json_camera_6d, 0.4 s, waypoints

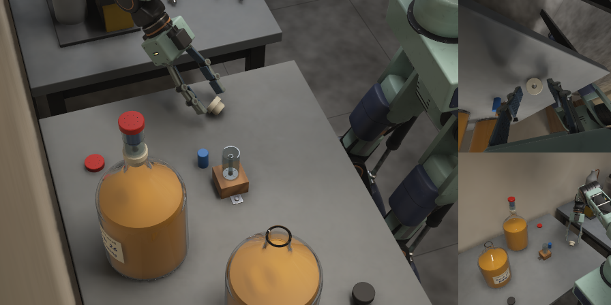R -49 -128 1712, 54 75 38, 52 -65 55, 64. Base. Camera 1286, 1 -63 -77
{"arm": {"position": [-0.049, -0.128, 1.712], "rotation": [-0.659, 0.103, 0.745, 0.521, -0.652, 0.551], "gripper": 0.064}, "base": [0.000, 0.000, 0.000]}

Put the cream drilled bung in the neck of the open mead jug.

{"arm": {"position": [-0.047, -0.123, 1.713], "rotation": [-0.659, 0.101, 0.745, 0.523, -0.651, 0.550], "gripper": 0.064}, "base": [0.000, 0.000, 0.000]}
